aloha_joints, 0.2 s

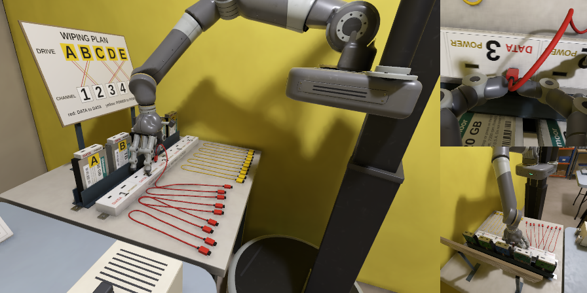R joints -8 73 30 80 -61 53 -69, 596 261 68, -5 -8 -100, -36 93 -5, 7, tips 0 -18 159, 30 95 176, 0 12 159, -30 95 176. Torso joints 867. Base. Camera -53 755 454, 52 -76 -39, -80 -59 8
[-0.134, 1.266, 0.516, 1.391, -1.061, 0.926, -1.196, 0.05, 0.000, -0.018, 0.159, 0.030, 0.095, 0.176, 0.000, 0.012, 0.159, -0.030, 0.095, 0.176, 0.867, 0.000, 0.000, 0.000]

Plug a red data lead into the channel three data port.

[-0.137, 1.277, 0.512, 1.386, -1.062, 0.919, -1.192, 0.00, 0.000, -0.005, 0.151, 0.030, 0.095, 0.176, 0.000, -0.005, 0.150, -0.030, 0.095, 0.176, 0.866, 0.000, 0.000, 0.000]
